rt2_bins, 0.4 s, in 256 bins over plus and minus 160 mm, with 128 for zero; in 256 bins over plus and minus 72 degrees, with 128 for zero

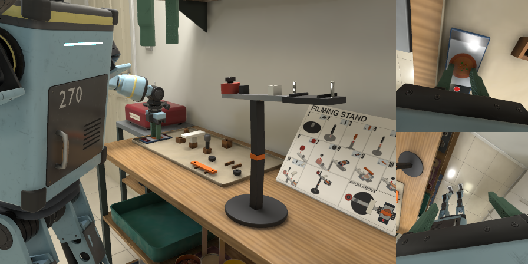R 373 -219 495, 0 0 -100, 0 -100 0, 110. L 1 752 26, 0 0 -100, 78 -62 0, 35. Base. Camera 556 -757 498, -21 94 -27, 97 22 0

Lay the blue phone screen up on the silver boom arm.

0 128 128 128 128 128 128 0 129 125 128 128 128 128 174 128 128 128
